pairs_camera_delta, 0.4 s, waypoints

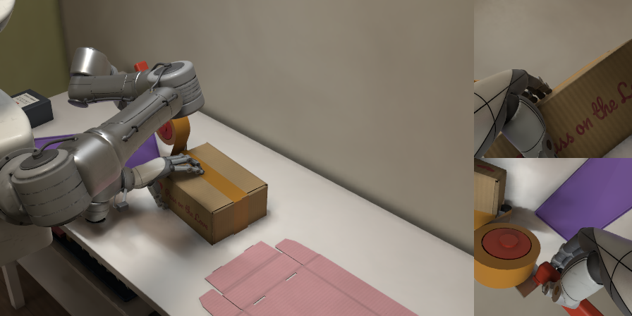R -230 -167 1721, 84 -8 54, -39 61 69, 17, tips 17 39 133, 21 75 136, 5 68 135, -12 62 130. L -144 82 1653, 58 46 67, -67 74 7, 104, tips 8 15 130, 25 -118 131, 6 -119 132, -11 -119 128. Base. Camera 1046, 1 -84 -55

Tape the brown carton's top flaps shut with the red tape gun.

R: position x=+1 y=-28 z=-18 rotation rx=+2.2 ry=-0.5 rz=+1.5 grip=-15 thumb thumb_x=+2 thumb_y=+31 thumb_z=-15 index index_x=+1 index_y=-30 index_z=-10 middle middle_x=+0 middle_y=-13 middle_z=-6 ring ring_x=+0 ring_y=-3 ring_z=-1 | L: position x=-1 y=+5 z=+3 rotation rx=-0.7 ry=-0.8 rz=+1.1 grip=-1 thumb thumb_x=+0 thumb_y=-1 thumb_z=+1 index index_x=+0 index_y=+9 index_z=+3 middle middle_x=+0 middle_y=+11 middle_z=+2 ring ring_x=+0 ring_y=+0 ring_z=+0
